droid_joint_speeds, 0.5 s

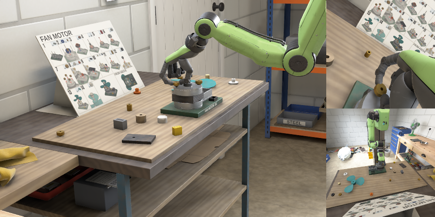R joints 15 12 100 -80 20, 559 -256 101, 0 0 -100, 95 -33 0, 2, tips 8 35 107, 28 60 109, 6 44 70, -10 42 62. Torso joints 790. Base. Camera 187 1241 491, 26 -92 -29, -96 -26 -4

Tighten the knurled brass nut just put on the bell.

[0.00, 0.00, 0.00, 0.00, 0.00, 1.00, 0.013, -0.003, -0.002, -0.012, 0.006, -0.001, 0.000, 0.000, 0.000, 0.000, 0.000, 0.000, 0.000, 0.000, 0.000, 0.000]
